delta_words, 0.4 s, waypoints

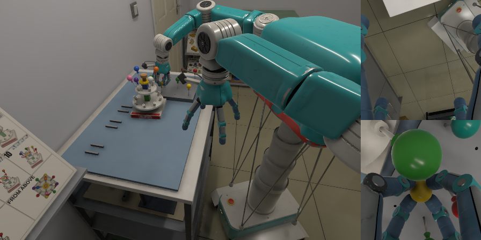R -121 527 936, -14 99 7, 46 0 89, 19, tips 0 -17 121, 17 0 121, 0 16 121, -16 0 121. L 70 349 406, 0 100 0, -24 0 97, 126, tips 0 73 123, 73 0 123, 0 -73 123, -73 0 123. Base. Camera 1473, -3 64 76, 100 4 0

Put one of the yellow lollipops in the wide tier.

R up 2 away 1 close 16t500522485i469500477m500470478r531500477 L right 0t500500500 B500500500
